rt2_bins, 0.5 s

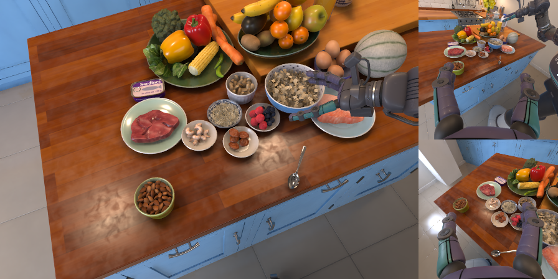R 287 -336 325, 87 -4 -49, -7 -100 -5, 83, tips 0 -50 96, 8 49 97, -8 49 97. L 308 108 344, 13 -95 -30, -99 -15 5, 83, tips 0 50 96, 8 -49 97, -8 -49 97. Camera 299 4 721, 23 -44 -87, -92 -39 -4

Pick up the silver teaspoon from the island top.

0 148 120 104 96 142 114 42 128 137 128 128 119 128 128 119 128 128 128 128 128 128 128 0 128 128 128 128 128 128 128 128 128
